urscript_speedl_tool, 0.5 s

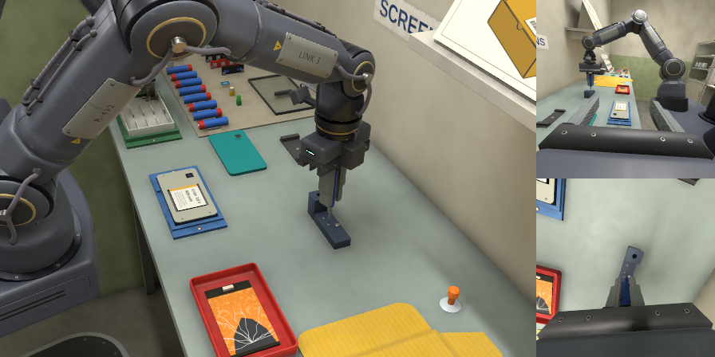R 108 566 758, 0 100 1, 73 0 69, 12. L -236 477 1053, 37 0 -93, -93 0 -37, 94. Base. Camera 640, 1 58 82, 100 -1 0

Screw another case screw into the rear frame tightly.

speedl(in_tool([0.000, 0.001, -0.014, 0.01, -0.01, 0.64]), a=5) # right
rq_move(255) # right
speedl(in_tool([0.000, 0.000, 0.000, 0.00, 0.00, 0.00]), a=5) # left
rq_move(38) # left
set_base([0.000, 0.000, 0.000])
